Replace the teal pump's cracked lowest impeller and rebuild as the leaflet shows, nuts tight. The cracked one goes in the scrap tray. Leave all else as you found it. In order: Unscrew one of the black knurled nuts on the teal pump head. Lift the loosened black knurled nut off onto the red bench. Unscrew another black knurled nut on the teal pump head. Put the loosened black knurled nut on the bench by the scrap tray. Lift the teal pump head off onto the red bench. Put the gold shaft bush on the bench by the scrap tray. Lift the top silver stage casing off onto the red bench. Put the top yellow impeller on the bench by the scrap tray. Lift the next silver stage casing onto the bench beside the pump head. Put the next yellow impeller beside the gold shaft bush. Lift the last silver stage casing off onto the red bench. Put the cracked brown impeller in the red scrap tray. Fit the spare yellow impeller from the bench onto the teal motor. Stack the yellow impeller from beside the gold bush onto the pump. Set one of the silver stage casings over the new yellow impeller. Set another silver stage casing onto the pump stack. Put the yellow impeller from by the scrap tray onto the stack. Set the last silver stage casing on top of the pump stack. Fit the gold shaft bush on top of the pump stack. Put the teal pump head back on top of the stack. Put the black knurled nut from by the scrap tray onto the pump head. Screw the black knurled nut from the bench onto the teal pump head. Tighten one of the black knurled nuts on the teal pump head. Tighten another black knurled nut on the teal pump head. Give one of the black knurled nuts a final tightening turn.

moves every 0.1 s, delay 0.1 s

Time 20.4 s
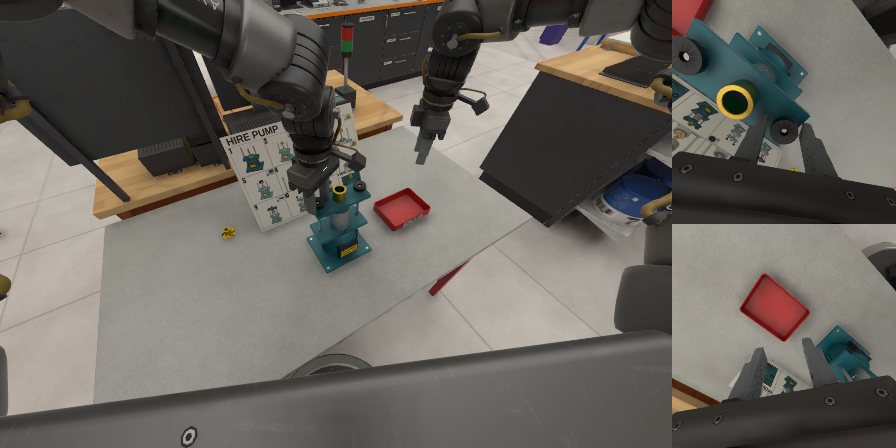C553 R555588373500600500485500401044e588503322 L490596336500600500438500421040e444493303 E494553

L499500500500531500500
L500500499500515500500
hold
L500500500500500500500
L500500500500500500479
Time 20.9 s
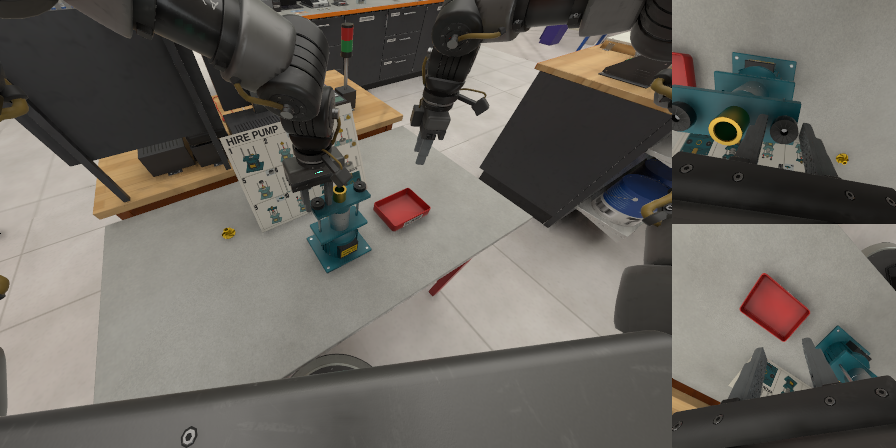C553 R555588373500600500485500401044e588503322 L490596336500600500409500458040e445492303 E494553

hold
hold
hold
L500499500500492500500
L500499500500479500500
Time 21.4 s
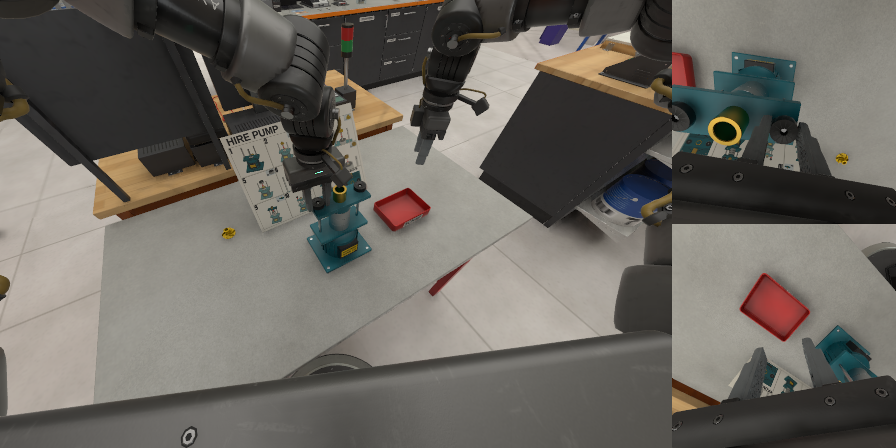C553 R555588373500600500485500401044e589503322 L490596336500600500409500458031e445492303 E494553

L500499500500464500500
L500499500500451500500
L500499500500443500500
L500499500500441500500
L500499500500441500500
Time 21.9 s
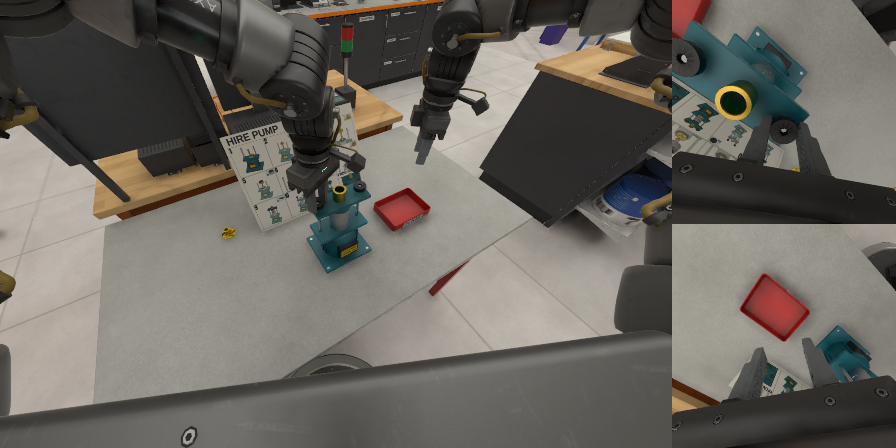C553 R555588372500600500485500401044e589503322 L490596336500600500453500411031e442496306 E494553

L500499500500440500500
L500499500500441500500
L500499500500441500500
L500499500500440500500e494510506
L500499500500440500500
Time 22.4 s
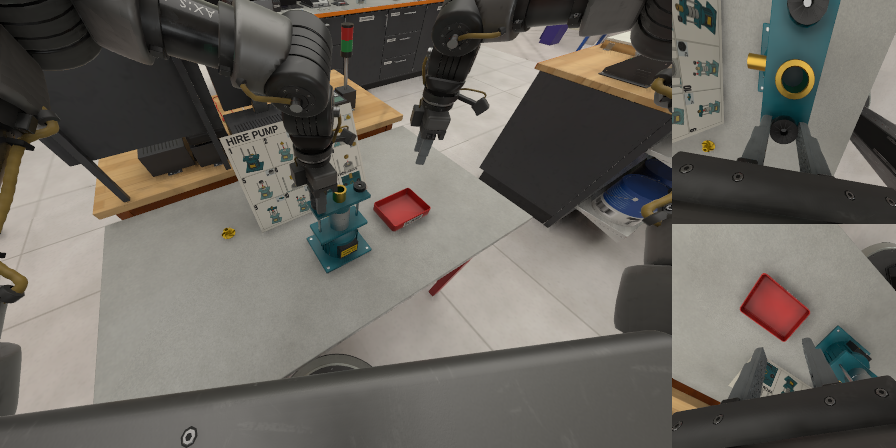C553 R555588372500600500485500401044e589503322 L490596336500600500553500415031e438502310 E494553

L500499499500440500500
L500499499500441500500
L500499499500440500500
L500499499501440500500e498502501
L501499499500440500500e500499499
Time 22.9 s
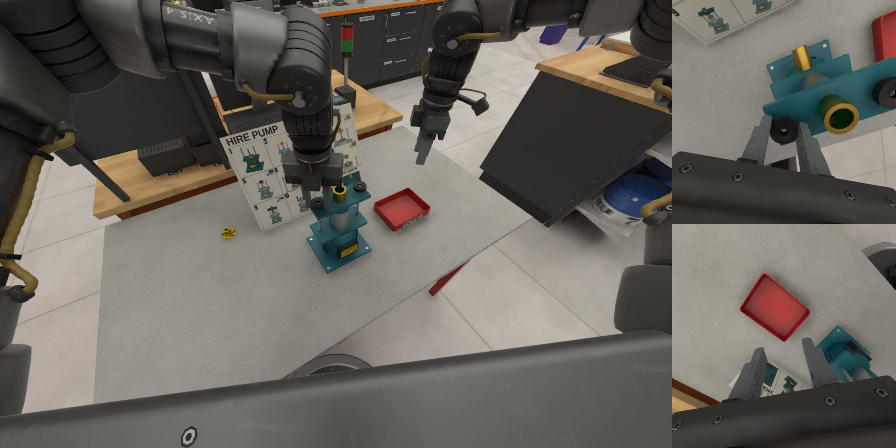C553 R555588372500600500485500401044e589503322 L490596336500600500600500503031e435508313 E494553

L501499499500441500500e500498499
L501499499500440499500e499500500
L501499499500441499500
L501499500500441500500e500499499
L501499500500440500500e500498499
